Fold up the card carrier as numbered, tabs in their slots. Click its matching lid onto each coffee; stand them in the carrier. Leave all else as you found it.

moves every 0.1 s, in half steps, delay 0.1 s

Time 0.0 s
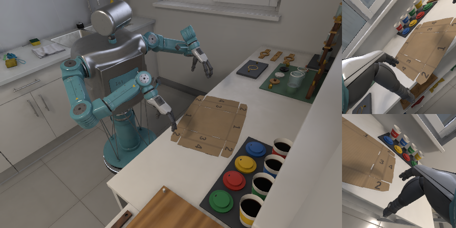C539 R483663438500600500569500428096t515488623i521606624m504606625e403632421 L532648524500600500431500572096t515512623i521394624m504394625e523643599

hold
R500502500
L500502500
Re495494503 Le493494505
Re493488507 Le488490508
Re490486508 Le486488511
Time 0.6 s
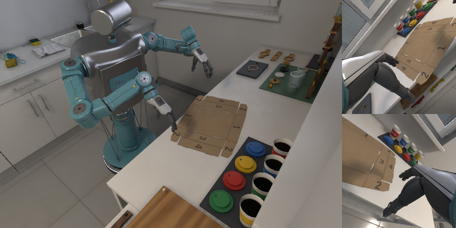C539 R483663438500600500569500428096t515488623i521606624m504606625e403632421 L532648523500600500431500572096t515512623i521394624m504394625e522643600

R500504500e490486510 Le486486511
Re490482510 Le483484513
Re489478512 L500502500e481482515
Re487478514 Le479480516
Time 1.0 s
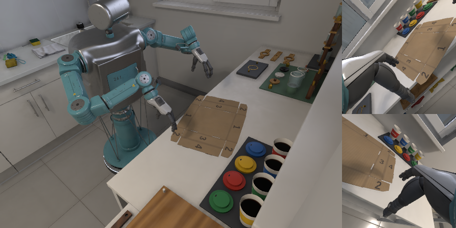C539 R483664438500600500569500428096t515488623i521606624m504606625e401628423 L532648523500600500431500572096t515512623i521394624m504394625e519640602

Re487476516 Le477476516
Re489474516 Le477474516
Re489474516 Le477476514
Re489474516 Le477476512
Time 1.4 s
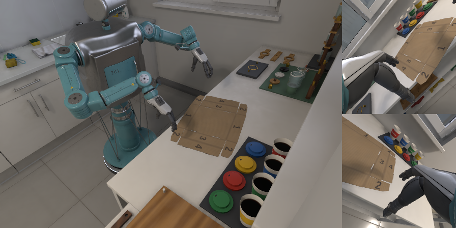C539 R483664438500600500569500428096t515488623i521606624m504606625e399623426 L532648524500600500431500572096t515512623i521394624m504394625e514635605

Re491474517 Le479474512
Re491474517 Le480474510
Re493474517 Le480474510
Re493472517 Le480474508
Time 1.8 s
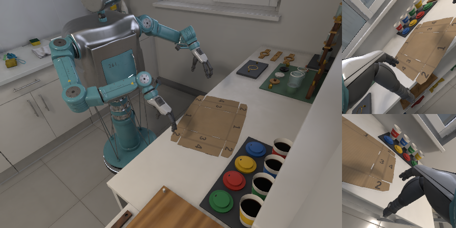C539 R483664438500600500569500428096t515488623i521606624m504606625e397617430 L532648524500600500431500572096t515512623i521394624m504394625e510630608

Re493472517 Le480474508
Re495472517 Le480472508
R500498500e495472517 L500500500e482472507
Re495478515 L500498500e485476505
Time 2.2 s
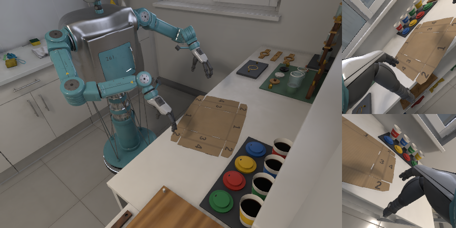C539 R483664438500600500570500428096t515488623i521606624m504606625e396611433 L532648524500600500431500572096t515512623i521394624m504394625e506624610

Re498482512 Le487482504
Re498486510 Le491486502
R500498500e499488506 Le493488503
Re499492504 L500498500
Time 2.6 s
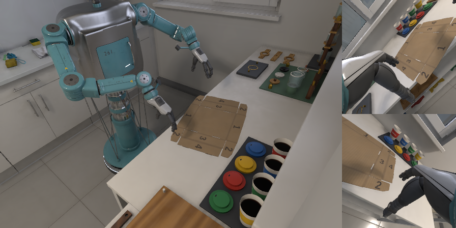C539 R483664438500600500569500428096t515488623i521606624m504606625e395607436 L532648524500600500431500572096t515512623i521394624m504394625e503620610

R500498500
hold
hold
B503502501
B512507505
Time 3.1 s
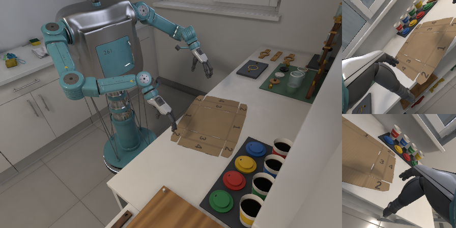C539 R483664438500600500569500428096t515488623i521606624m504606625e395606437 L532648524500600500431500572096t515512623i521394624m504394625e502619611

B524515510
B535522515
B543527519
B548530521
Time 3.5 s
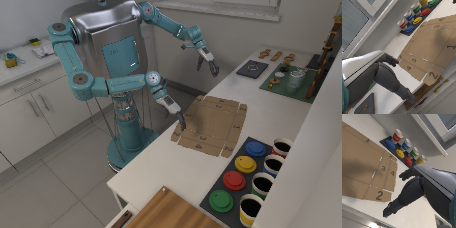C539 R496663438500600500571500430096t515488623i521606624m504606625e409606434 L543648525500600500429500570096t515512623i521394624m504394625e511619611

B550532521
B547530520
B542527518
B534521515
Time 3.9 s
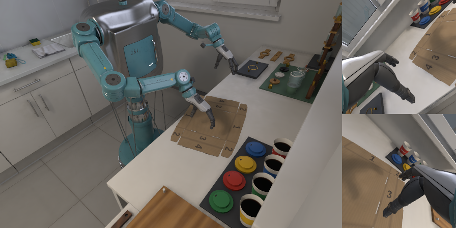C539 R529664439500600500576500435096t515488623i521606624m504606625e441606429 L570648529500600500424500565096t515512623i521394624m504394625e532619613

B523514510
B510507505
hold
hold
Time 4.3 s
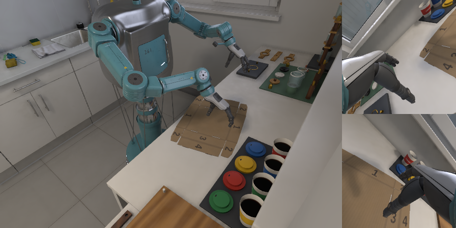C539 R545664441499600500578501437096t515488623i521606624m504606625e458606428 L583649531500600500422500563096t515512623i521394624m504394625e543619614

hold
hold
hold
hold
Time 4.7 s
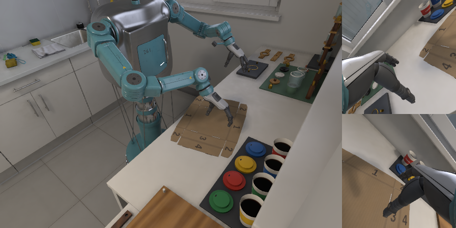C539 R544663441500600500578500437096t515488623i521606624m504606625e457606428 L582648532500600500422500563096t515512623i521394624m504394625e542619614

hold
hold
R513514486502486502500 L497518463
R524530470501472504500 L492534425502498502500
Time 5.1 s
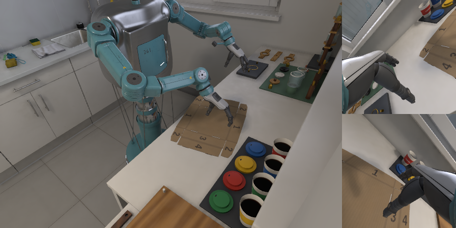C539 R544663441500600500578500437096t515488623i521606624m504606625e457606428 L582648532500600500422500563096t515512623i521394624m504394625e542619614

R530536461501464504500 L490542404
R530536461502464502500 L490542406
R529536465502466502500 L487542410502498500500
R529540467502468502500 L489542410
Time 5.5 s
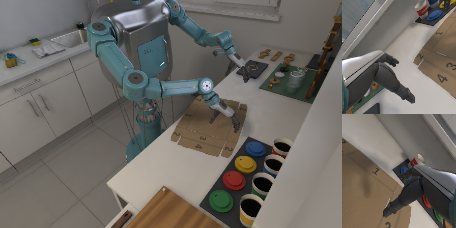C539 R550670434497600501590504457096t515488623i521606624m504606625e459606429 L581656514499600501421498562096t515512623i521394624m504394625e543628597

R521546474502476500500 L490542406500498502500
R511550484500486500500 L489542408500500502500
R503542494 L489540410500500502500
R500530498500498500500 L489540408500498500500
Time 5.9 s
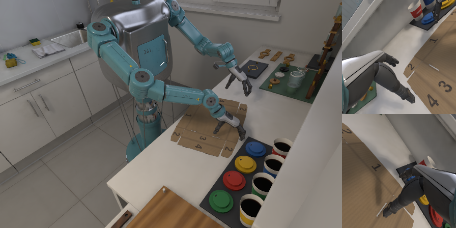C539 R554680429495600502596505473096t515488623i521606624m504606625e464608435 L578665495497600502421496561096t515512623i521394624m504394625e542632578

R500516500 L489544408502498500500
L490546415
R498508502500500502500 L493552442500500502500
Rm500502500 L497554471
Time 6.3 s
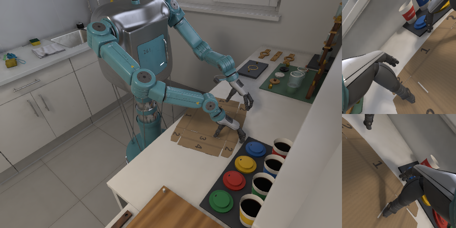C539 R555683428496600501597504474096t515488623i521606624m504605625e465609437 L576674476496600504420495560096t515512623i521394624m504394625e538632559

R496508501 L502544492
Rm500503500 L502530498
L500516500
Rm501503501
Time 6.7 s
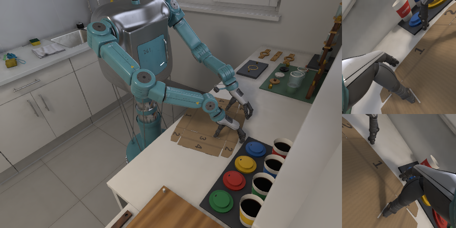C539 R555683428497600501597503474096t515488623i521606624m504605625e465610437 L576683472496600503420495560096t515512623i521394624m504395625e536633555

L500510502
hold
Rm500504500 Lm501498501
R493506503 L495508503
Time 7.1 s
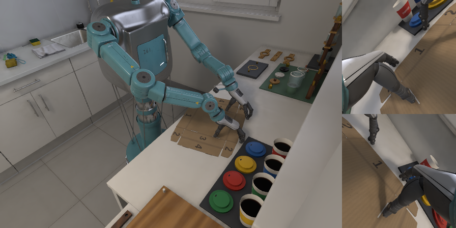C539 R555683428497600500597503474096t515488623i521606624m504605626e465610437 L575683472497600502420496560096t515512623i521394624m503395625e535633555

R486504508 L486504508
R471502513501502504500 L477504512502502502500
R455502522501508504500e460500466 L469504514502508502500
R442502525502514502500m501497500e452502464 L464502517502514502500m501503500
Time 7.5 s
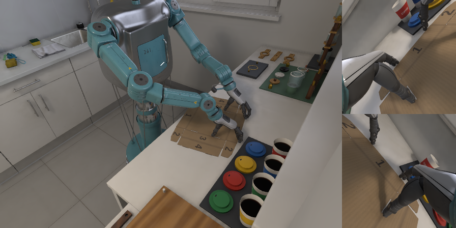C539 R551683430496600501596504473096t515488623i521606624m504611625e462610434 L572683473497600502421497561096t515512623i521394624m504390625e535634557

R439502529502516502500m501496500e449508468 L462502519504516503500
R439502529502514502500m500496501e452512474 L462502519502516502500m501503500
R439502529502514502500m500496501e455512481 L462502517502514502500m501503500
R440502527502516502500 L462502515502514502500
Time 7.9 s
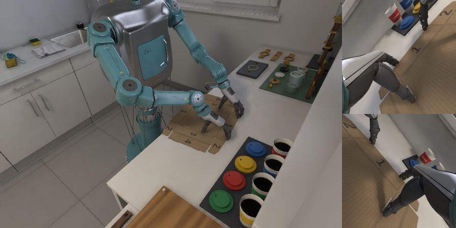C539 R539683436496600502593504463096t515488623i521606624m504609625e451612427 L565683477497600503428496569096t515512623i521394624m505392625e534637563

R439504529500516502500m500496501 L462502515502514502500m500503501
R450504525500512502500m500496500 L469502514502512502500e504504523
R466502518502508502500 L478502510502508502500
R480502508502506502500 L489504506502506502500
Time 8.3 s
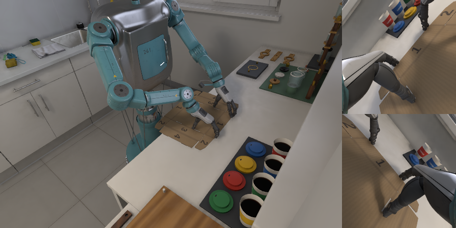C539 R528683442497600502589504455096t515488623i521606624m505607625e443615425 L558683479497600504434495575096t515512623i521394624m505393625e533638568

Lm499503501
L498504502
Rm499498501
hold
R498500500t500502501i500497501m499495501
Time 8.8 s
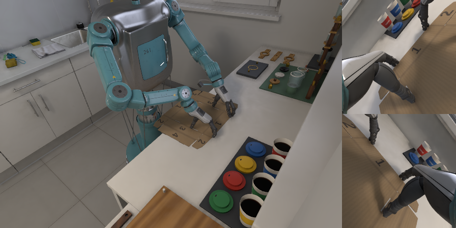C539 R526683442496600502588504453096t515488623i521606624m505606625e441615424 L557683480497600504436495577096t515512623i521394624m504393625e533638569

R498488500t500508501i500492501m500490500 L509500498m500504500
R497476507502498502500i500492501m500499500 L516494493t500498501i500502501m501505500
R490476539500486498500t500513503i500493502m500496500 L514494489504502503500t500494502i500504501m500502500
R478486573499472496500t501527503i499485502m500491500e491498496 L505494485506504503500t500484504i500511503m500504501
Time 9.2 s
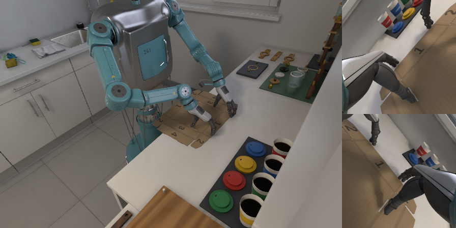C539 R526680444496600502589505455090t515494624i521598626m504601625e441614424 L558682479496600504436494577096t515511623i521395625m504397625e534638568

R468494592499466496500t500501500i500497500m500495500e492502500 L497496483507506505500t500471504i499519504m500510501
R468494594500464498500t500492497i500503498m500497500e495506503 L498496481507506505500t500500499i500502500m500504500
R469496596500464498500t499487497i501506498e499510506 L499498482507506505500t500502499i500499499m500499499
R470496594499464496500t500502500i500498500m500496500e504512509 L499498484507506505500t500495500i500504500m500502500
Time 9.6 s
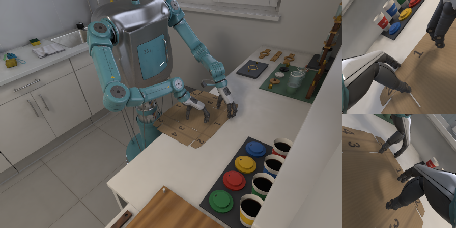C539 R520678463498600501597502478079t515500625i521594626m504594625e439615424 L558681475493599510440488579075t515495627i521407627m504403626e535635563

R470496594499466496500t501523501i500485501m500491500e506512509 L497498483507506505500t501474499i500517500m500509500
R470498592501466496500t500500499i500501500m500501500 L497500483507506505500t501474499i500518500m500510500
R475516579500470498500t500493499i500505499 L499500484507504505500t502473495i500518498m500511499
R480536559500478498500 L499498484507504503500t501483495i500512498m500509499
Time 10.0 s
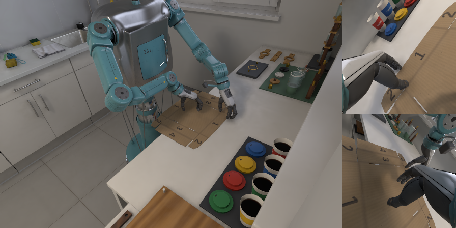C539 R513678482501600500600499503067t515508625i521589626m504591626e440618426 L558681472490598515444481581042t516474626i521423627m504411626e536633557

R488538532500488498500 L498498481507506503500t500498498i500502499m500504499
R496528511 L498498481507506505500t499510501i500498499m500508500
R498516502497500495500 L499498484507506505500t498523503i501490500m500503501
R496516501492500490500 L497500483507506505500t499514502i501496500m500507501
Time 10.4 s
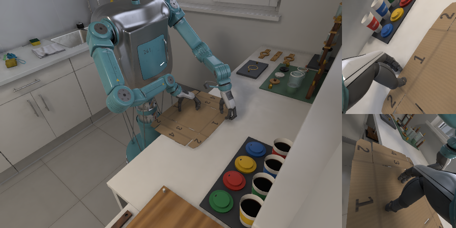C539 R512683488503600499599497511080t515498625i521594625m504593625e440622429 L557681469487597521448475582031t516470623i521428625m504420625e537630550

R494516501488500488500 L499498482507506505500t499513500i500493500m500499500
R494514501490500490500t500502500m501503501 L498498481507506505500t500503500i500499500m500502500
R496514499493500495500 L499498484507506503500t500507500i500494500m500495500
R496514499498500498500 L497498485507506503500t500507500i500494500m500494500
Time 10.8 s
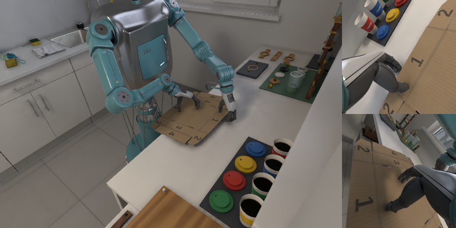C539 R511683488512599492599489511080t515498624i521594625m504593625e438625431 L556680465484595527453469582048t515485625i521422625m504422625e537626544

Rt501502500e500500500 L488500498t500507500
R499514496502500502500t501503500m501502501 L482500511t500503500
R501516496504502509500 L485500515
R501518494510502514500t502503500 L492496509
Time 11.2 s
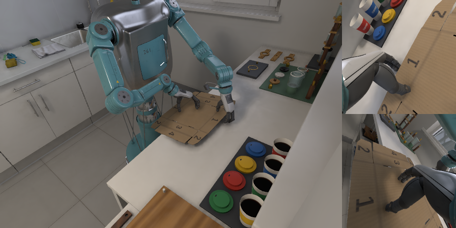C539 R511683489512599492599489511081t514498624i521594625m504595625e439624431 L554680466484594530455466582060t515491625i521416625m504416625e536625542

R503520494515500517500 L495496503
R501522494515500517500 L497496504
Rt503504501 L495486507500508502500
R498522498503502507500 L491474513500516502500i500502500
